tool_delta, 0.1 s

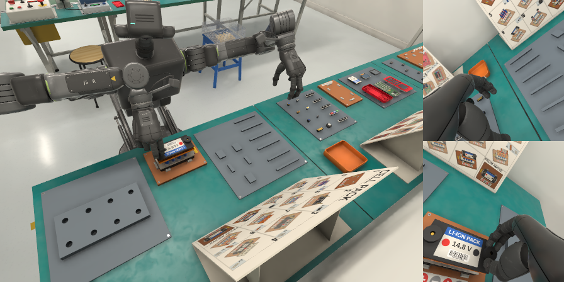R -141 553 447, 1 100 1, 32 0 -95, 17, tips 13 30 124, 23 62 126, 6 62 125, -10 43 56, -22 42 51. L 291 492 700, 0 100 0, -51 0 86, 74, tips 15 -2 124, 24 -91 126, 7 -91 125, -10 -40 66, -21 -39 59. Base. Camera 639, 4 75 66, 100 -5 0

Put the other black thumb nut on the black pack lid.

R500501500499499560485t503516495i498489496m500494498r500500500l501500500 L500500499500500500499t500500500i500500500m500501500l500500500 B500500500
